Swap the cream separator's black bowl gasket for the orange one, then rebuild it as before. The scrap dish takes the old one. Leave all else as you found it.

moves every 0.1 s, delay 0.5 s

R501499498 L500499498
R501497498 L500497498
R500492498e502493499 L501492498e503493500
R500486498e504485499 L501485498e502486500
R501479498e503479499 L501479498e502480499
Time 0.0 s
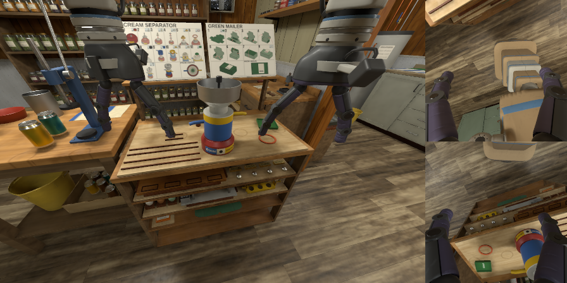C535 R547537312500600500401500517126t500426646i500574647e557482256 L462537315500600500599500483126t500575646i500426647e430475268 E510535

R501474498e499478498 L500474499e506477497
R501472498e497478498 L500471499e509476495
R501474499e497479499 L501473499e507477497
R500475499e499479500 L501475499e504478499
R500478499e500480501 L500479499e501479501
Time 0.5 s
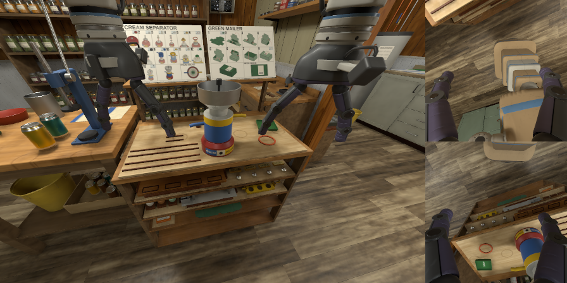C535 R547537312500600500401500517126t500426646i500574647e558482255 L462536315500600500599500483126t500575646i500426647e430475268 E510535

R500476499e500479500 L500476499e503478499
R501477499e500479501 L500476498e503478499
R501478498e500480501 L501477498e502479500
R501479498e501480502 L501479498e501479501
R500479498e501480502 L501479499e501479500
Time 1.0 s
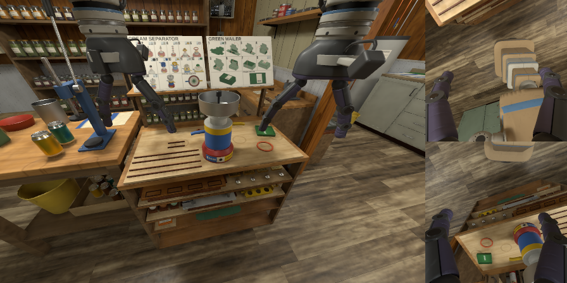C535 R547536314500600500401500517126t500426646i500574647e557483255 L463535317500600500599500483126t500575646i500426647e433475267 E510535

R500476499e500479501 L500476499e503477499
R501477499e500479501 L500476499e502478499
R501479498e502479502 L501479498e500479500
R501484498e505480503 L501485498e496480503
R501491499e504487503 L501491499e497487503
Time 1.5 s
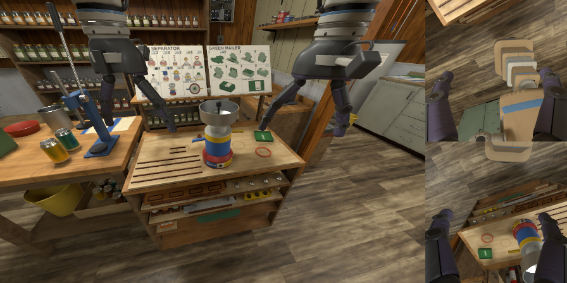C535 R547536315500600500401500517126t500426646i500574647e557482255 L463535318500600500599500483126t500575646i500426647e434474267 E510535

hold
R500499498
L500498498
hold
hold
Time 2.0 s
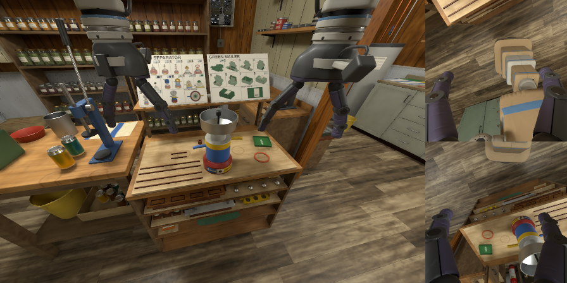C535 R548538316500600500401500517126t500426646i500574647e559482256 L463538319500600500599500483126t500575646i500426647e433474267 E510535

Lt500501499i500499499
Lt500508496i500492496
Lt500517489i500482490
Lt500524483i500476485
Lt500519485i500479486
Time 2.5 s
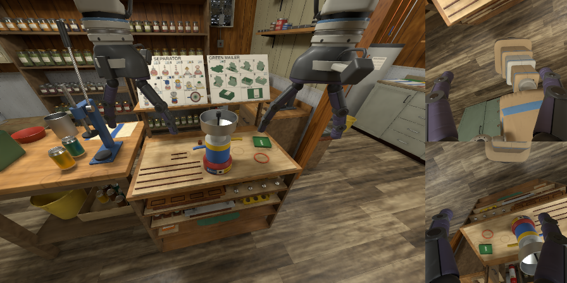C535 R547538315500600500401500517126t500426646i500574647e559481256 L463537318500600500599500483126t500575646i500426647e433474267 E510535

hold
hold
hold
hold
R503501499500502500500t500510500i500490500 L505509502499497500500t500495504i500506503
R506503499501503500500t500512500i500488500 L509522506498494501500
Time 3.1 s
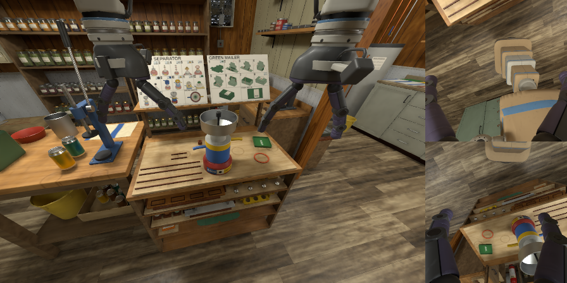C535 R547538315500600500401500517126t500426646i500574647e559481256 L463537318500600500599500483126t500601627i500399630e433474267 E510535

R511507499501506500500t500511500i500489500 L515535510496491501500
R516510498500509500500t500508499i500490499 L521545511495488500500t500498502i500500499
R521513498500513500500t500506500i500489500 L526552508494485499500t500491506i500511507
R524516498500516500500t500505500i500489500 L529554503494483497500t500498501i500501501
R528519498500518500500t500506500i500488500e533503506 L532555497493482496500t500490506i500515508
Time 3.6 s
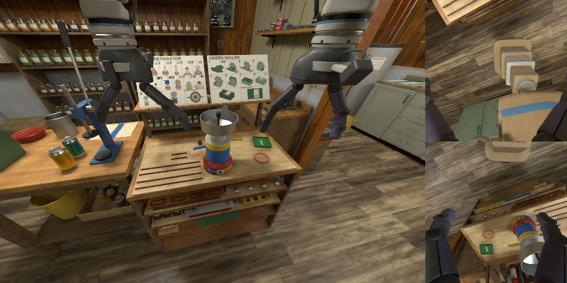C535 R549539316500600500402500519114t500434647i500565647e560481257 L465542320500600498599500487126t500598629i500403632e433476272 E510535

R530521498500519500500t500507500i500489500e535505505 L533553492493481495500t500502499i500498498
R534523498500522500500t500508500i500489500 L535552487491480494500t500502499
R537526498500524500500t500508500i500488500 L537550482490478492500
R539527499500525500500t500508500i500489500 L539546478488476492500
R539527498500526500500t500508500i500495500 L539541474486475492500
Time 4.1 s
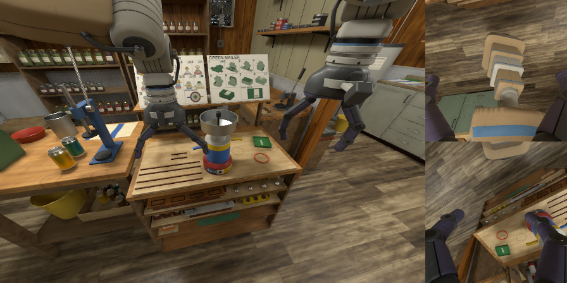C535 R559547316500600500409500542087t500445646i500549647e574482259 L478569323504599487599498514126t500591634i500410637e434490292 E510535

R541529498500527500500t500508500i500496500 L541538469483473492500
R542529499500527499500t500507500i500499500 L542532467481471492500
R542530499500528499500t500509499i500482496 L543527464477468493500
R543531498501528499500t500504500i500499500e526520502 L544523462473466493500
R541529498501527500500t500510498i500489497 L542515465471466494500
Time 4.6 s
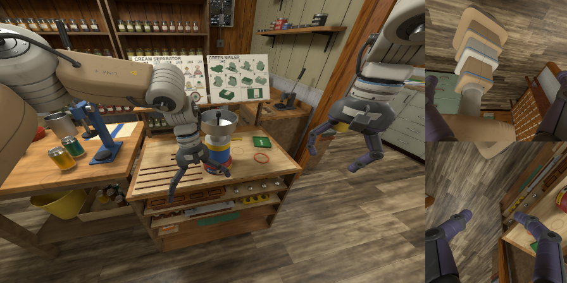C535 R579561316499600500436500577059t500458646i500533647e595489261 L498595314523593472584495554126t500593633i500408634e433514308 E510535

R541529498500527500500t500501500i500507501 L540508467468465495500e495555499
R540528499500527500500 L535502471467466497500
R539528500500526499500 L532499476465468498500
R536526499501524499500 L528496481464469498500
R533524499501523499500 L524494486464470498500
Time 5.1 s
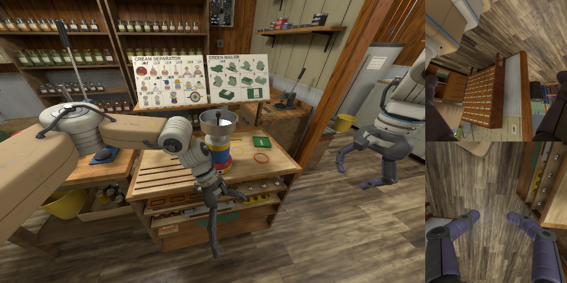C535 R601578316500600500482500598039t500469646i500525646e611499261 L522609296554573458542520588126t500593633i500408634e431543314 E510535

R531522499500522499500 L520492490463471499500
R528519499500519499500 L516492495462473499500
R524517499501516499500 L513493499461473499500
R521514499501514500500 L510494502460474500500e493534477
R516511499501511500500 L506496505460476500500e493530477
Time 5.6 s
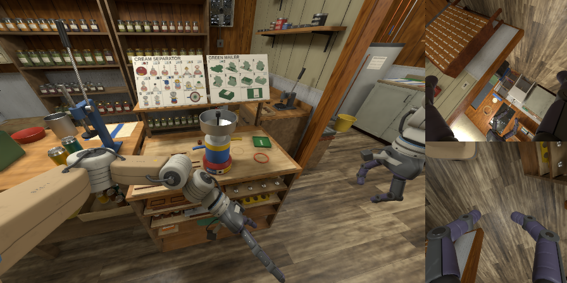C535 R622593316499600500528500596045t500469646i500530646e620511262 L540608284580544460494573568126t500593633i500408634e427569309 E510535

R512508499500509499500 L503498508459476499500e493530474
R506504499500505499500 L500501510460477498500e493529471
R502501499500503500500 L497503512459476498500e494527470
R500499499 L493506514460477498500
L490509514459477497500
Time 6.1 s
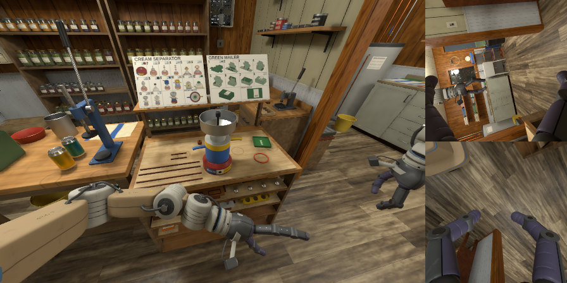C535 R635602317499600500554500584045t500469646i500530646e622519264 L547604286595522480477597496126t500593633i500408634e424588297 E510535

L487513514460478497500
L485515513460478496500
L483517512462478496500
L483517510467480496500
L486514507475485497500e497507481
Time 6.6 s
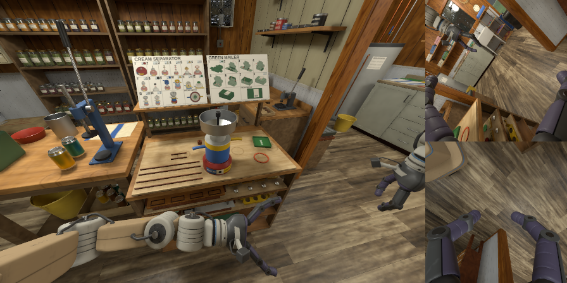C535 R637604317499600500559500581045t500469646i500530646e622520265 L545607293599514509497566425126t500593633i500408634e420602281 E510535

L489510503482489497500e498504488
L494504501491494499500e499502494
hold
L499499499
hold
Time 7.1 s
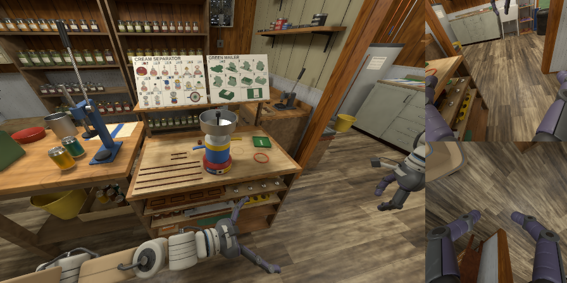C535 R637604317499600500559500581045t500469646i500530646e622520266 L538616300592521532531508405126t500593633i500408634e417609266 E510535

hold
hold
R498498498 L499498499
R497497497 L498497499
hold
R498497498
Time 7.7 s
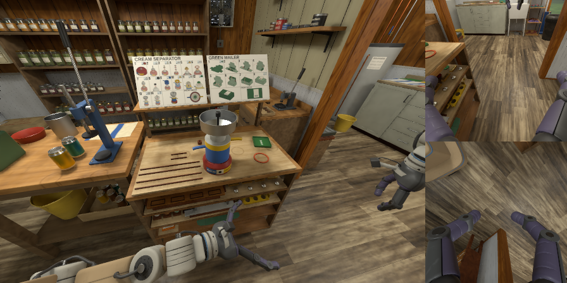C535 R637604317499600500559500581045t500469646i500530646e622520266 L536618301591523535536500407126t500593633i500408634e417610264 E510535

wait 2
B501500501
B504499506
B510496516
B517493528
B525491540
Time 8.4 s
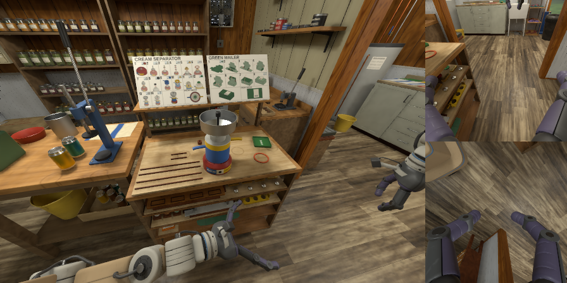C535 R637603317499600500559500581045t500469646i500530646e623520265 L536618301591523535536500407126t500593633i500408634e417610264 E510535

B531490550
B536489557
B541488564
B545486571
B547486574
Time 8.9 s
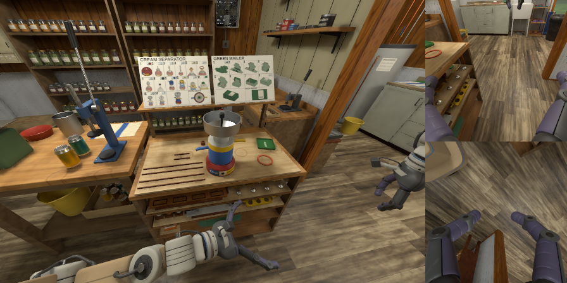C535 R637603317499600500559500581045t500469646i500530646e623520270 L536618301591523535536500407126t500593633i500408634e417610265 E510535

B548486576
B547486574
B546486573
B544486570
B541487564
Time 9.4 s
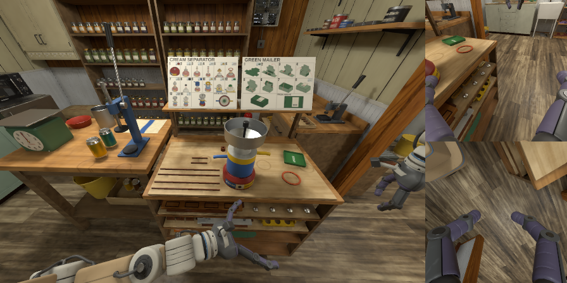C535 R637603317499600500559500581045t500469646i500530646e622520272 L536618301591523535536500407126t500593633i500408634e417610265 E510535

B536489556
B529491547
L498498497 B523492538
B517494527
B510497515
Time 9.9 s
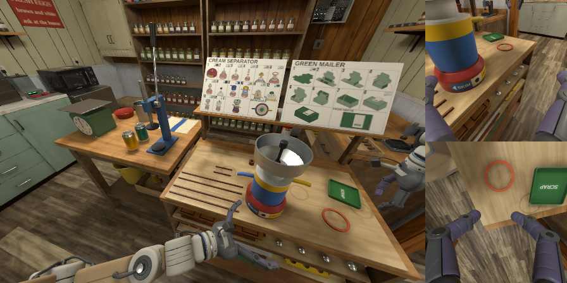C535 R637603317499600500559500581045t500469646i500530646e622520269 L536618301591523535536500407126t500593633i500408634e416610264 E510535

hold
hold
hold
hold
hold
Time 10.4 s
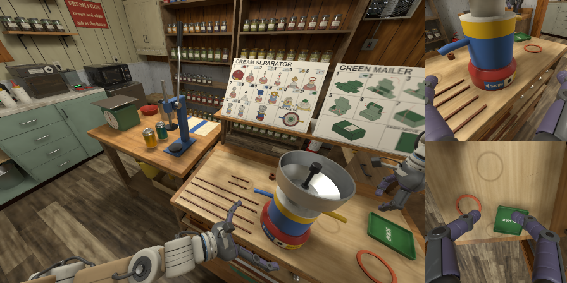C535 R637603316499600500559500581045t500469646i500530646e623519265 L536618300591523535536500407126t500593633i500408634e416610263 E510535

hold
hold
hold
E493502
E471510
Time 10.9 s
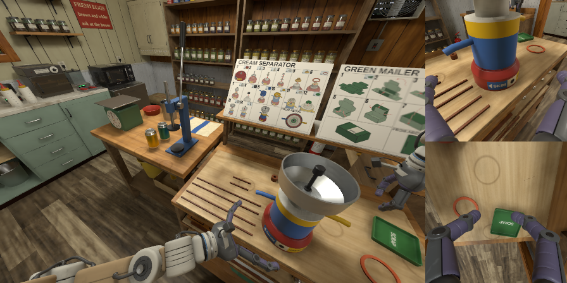C535 R637603317499600500559500581045t500469646i500530646e623520265 L536617301591523535536500407126t500593633i500408634e417610264 E510535

E439521
E408531
E392537
E395536
E420527
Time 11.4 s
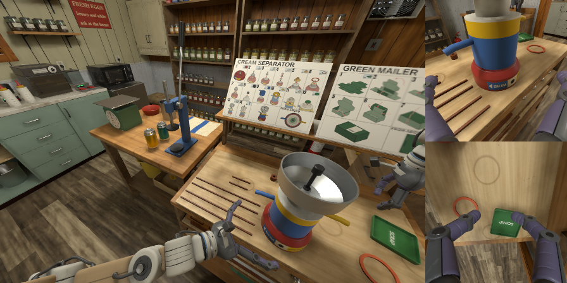C536 R634603321499600500556500583045t500469646i500530646e621520269 L534617302590523538539500408126t500593633i500408634e416609262 E508536

hold
hold
hold
hold
hold
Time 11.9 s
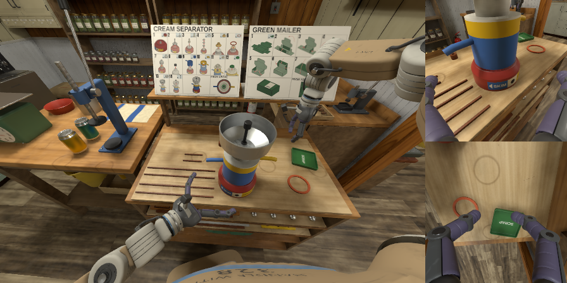C546 R571599376500600500508500600045t500469646i500530646e586516324 L493614309559523578580500440126t500593633i500408634e411606216 E479546

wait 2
L506501510t500496504i500504504
L513505523500501500500
L520508535500502499500t500497501i500505503
L525509541t500498501i500502501
L528509542
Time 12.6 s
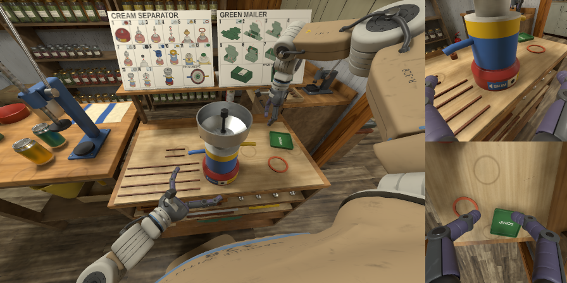C547 R564599379500600500503500600045t500469646i500530646e581516328 L490613309555523580582500443126t500593633i500408634e411605212 E476547

L528508539
L524506532
L518504523e521490526
L512503516
L509502512
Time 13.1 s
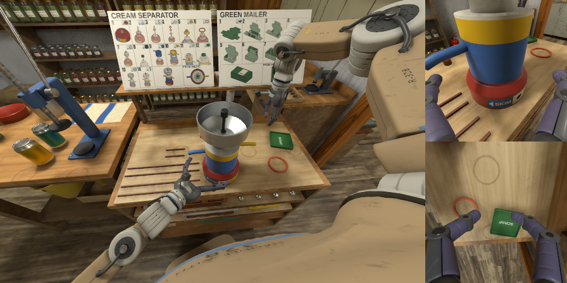C547 R564599379500600500503500600045t500469646i500530646e581516328 L500618327557522579581499442126t500589637i500412638e424605228 E476547

L505500506
hold
hold
Lt500495503i500505503
hold
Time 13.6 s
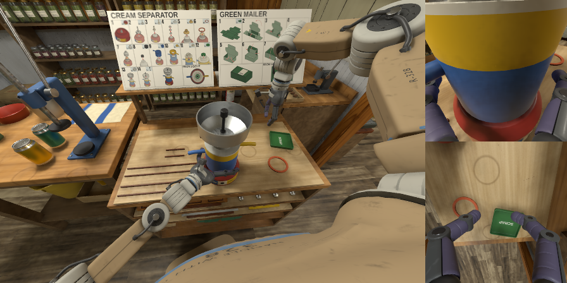C547 R564599379500600500503500600045t500469646i500530646e581515328 L510621340557522579581499442126t500588637i500412638e435601239 E476547

Lt500496503i500505503
Lt500497502i500504503
Lt500497502
Lt500497502i500504502
Lt500497502i500505503
Lt500497502
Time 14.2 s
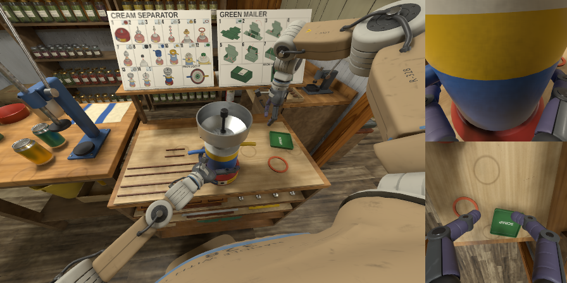C547 R564599379500600500503500600045t500469646i500530646e581515328 L510621341557523579581500442126t500584640i500416640e436601240 E476547

Lt500497502i500503502
Lt500497502i500504502
Lt500496502i500505502
Lt500496502
Lt500494502i500509503
